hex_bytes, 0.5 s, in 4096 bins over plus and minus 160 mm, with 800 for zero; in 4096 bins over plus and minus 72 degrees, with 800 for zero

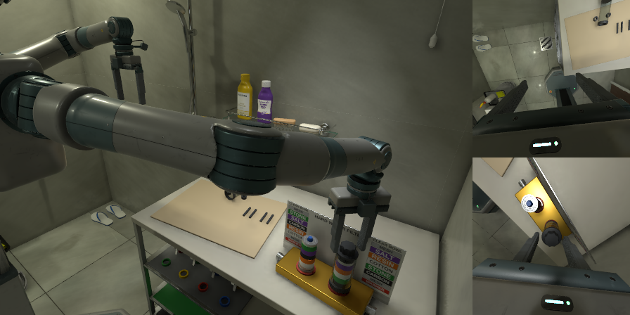R 294 494 545, 0 100 0, 99 0 10, 63. L -420 233 1082, 0 100 0, 82 0 -57, 128. Base. Camera 678, 0 41 91, 100 -1 0

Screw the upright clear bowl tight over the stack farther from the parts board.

8008007FA8047F716E82C800800800800800800000800800800
